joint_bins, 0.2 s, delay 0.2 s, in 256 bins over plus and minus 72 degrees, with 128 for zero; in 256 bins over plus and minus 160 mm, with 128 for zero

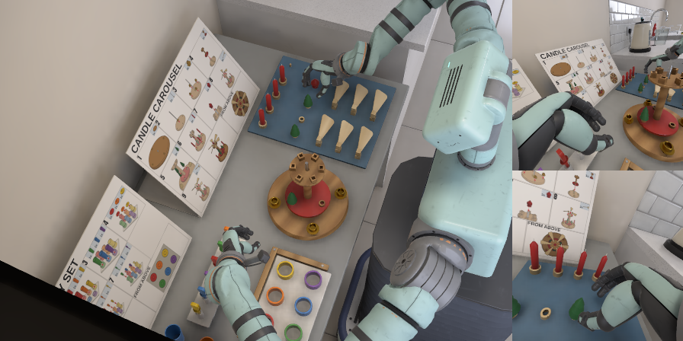R joints 45 82 -74 122 30 -55 141, 447 -302 878, 21 37 -91, 87 -50 0, 36, tips 13 15 104, 18 64 106, 3 63 106. L joints 35 73 -36 110 125 -57 21, 424 198 991, -34 -51 -79, -84 55 1, 16, tips 13 -25 105, 18 -54 105, 3 -53 105. Torso joints 287. Base. Camera 105 699 2453, 23 -41 -89, -93 -35 -8

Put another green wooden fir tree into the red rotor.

126 124 128 125 126 128 129 91 128 131 127 128 124 128 128 125 128 128 128 128 128 128 128 128 52 128 128 128 128 128 128 128 128 128 128 128 128 128
